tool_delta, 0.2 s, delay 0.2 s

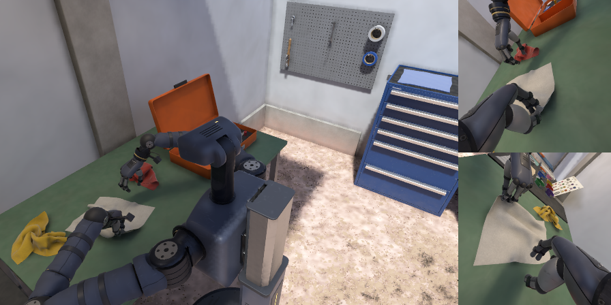R -422 915 1024, -6 100 6, -75 0 -67, 38, tips 15 22 124, 24 74 125, 6 75 125, -10 40 65, -22 39 59. L -421 940 784, 0 100 0, 10 0 -100, 2, tips 15 -39 123, 24 -57 125, 6 -57 124, -11 -43 56, -22 -42 51. Base. Camera 1803, 0 58 82, 100 -1 0

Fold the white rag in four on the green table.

R567500513502509525504t500497500i500502500m500501500r500500500l500500500 L500500500500500500498t501494498i499503499m500502499r500500500l501501501 B500500500
